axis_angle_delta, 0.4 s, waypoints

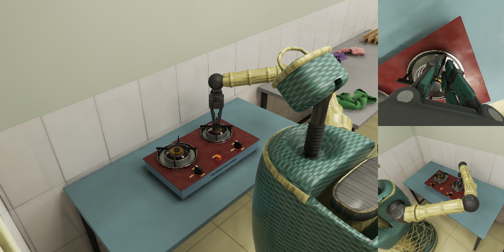R 782 -262 141, 0 0 -100, -66 -75 -1, 14. Base. Camera -328 695 1080, 68 -47 -56, -60 -80 -6

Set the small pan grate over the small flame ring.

position: 0.0 0.0 0.3; rotation: 0.60 0.80 0.02 0.3
base: 0.0 0.0 0.0
